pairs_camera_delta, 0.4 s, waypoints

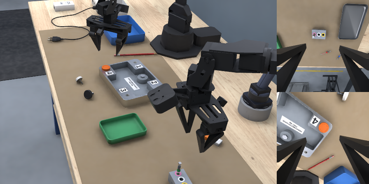R -103 -147 1223, -5 81 59, -91 -28 30, 66. L 121 101 773, -7 84 54, 34 53 -78, 66. Camera 1552, 5 -81 -58

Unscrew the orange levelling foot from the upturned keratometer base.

R: position x=-3 y=+16 z=+11 rotation rx=-0.9 ry=+13.0 rz=+9.3 | L: position x=+7 y=+11 z=-16 rotation rx=+0.0 ry=-0.2 rz=-0.2
